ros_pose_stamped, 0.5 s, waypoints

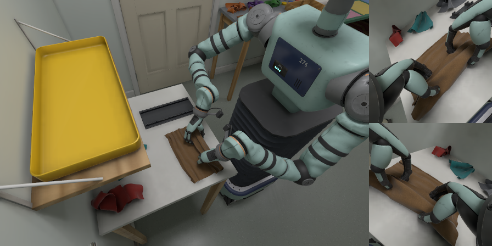R 433 -22 18, -16 32 -94, 99 8 -14, 39, tips 13 14 104, 18 64 105, 4 66 105. L 430 74 19, -27 -26 -93, -96 13 24, 22, tips 13 -24 103, 18 -57 105, 4 -60 105. Base. Camera 673 336 709, -26 -53 -80, -91 40 3
right_pose: {position: {x: 0.4334, y: -0.0216, z: 0.0185}, orientation: {x: -0.674, y: -0.716, z: -0.061, w: 0.169}}
right_gripper: {position: 0.0387}
right_thumb: {thumb_x: 0.0129, thumb_y: 0.0137, thumb_z: 0.1043}
right_index: {index_x: 0.0180, index_y: 0.0644, index_z: 0.1053}
right_middle: {middle_x: 0.0040, middle_y: 0.0657, middle_z: 0.1049}
left_pose: {position: {x: 0.4299, y: 0.0736, z: 0.0190}, orientation: {x: 0.658, y: -0.729, z: 0.007, w: 0.189}}
left_gripper: {position: 0.0224}
left_thumb: {thumb_x: 0.0134, thumb_y: -0.0237, thumb_z: 0.1035}
left_index: {index_x: 0.0176, index_y: -0.0570, index_z: 0.1045}
left_middle: {middle_x: 0.0037, middle_y: -0.0604, middle_z: 0.1047}
base: {forward: 0.0000, left: 0.0000, turn_left: 0.000}

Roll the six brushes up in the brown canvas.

right_pose: {position: {x: 0.4337, y: -0.0211, z: 0.0189}, orientation: {x: -0.676, y: -0.711, z: -0.036, w: 0.190}}
right_gripper: {position: 0.0203}
right_thumb: {thumb_x: 0.0129, thumb_y: 0.0216, thumb_z: 0.1034}
right_index: {index_x: 0.0180, index_y: 0.0590, index_z: 0.1043}
right_middle: {middle_x: 0.0037, middle_y: 0.0641, middle_z: 0.1048}
left_pose: {position: {x: 0.4321, y: 0.0736, z: 0.0203}, orientation: {x: 0.655, y: -0.728, z: -0.008, w: 0.203}}
left_gripper: {position: 0.0257}
left_thumb: {thumb_x: 0.0124, thumb_y: -0.0196, thumb_z: 0.1040}
left_index: {index_x: 0.0176, index_y: -0.0591, index_z: 0.1051}
left_middle: {middle_x: 0.0037, middle_y: -0.0591, middle_z: 0.1048}
